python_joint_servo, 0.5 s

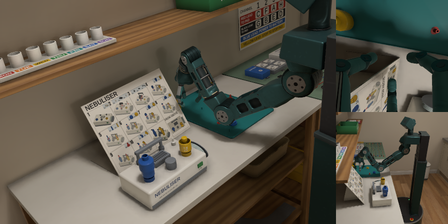R joints -20 50 102 -22 -111 -166, 574 139 125, 6 -1 -100, -98 17 -6, 62, tips 0 -39 153, 34 20 153, -34 20 153. Torso joints 513. Base. Camera -641 886 827, 78 -41 -47, -52 -84 -13
arm.servo_j([-0.357, 0.880, 1.772, -0.382, -1.943, -2.889])
arm.gripper.move(0.062)
arm.move_thumb(0.000, -0.039, 0.153)
arm.move_index(0.034, 0.020, 0.153)
arm.move_middle(-0.034, 0.020, 0.153)
torso.move(0.513)
base.move(0.000, 0.000, 0.000)

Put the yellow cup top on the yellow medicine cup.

arm.servo_j([-0.207, 1.134, 1.100, -0.196, -1.595, -2.927])
arm.move_index(0.034, 0.019, 0.153)
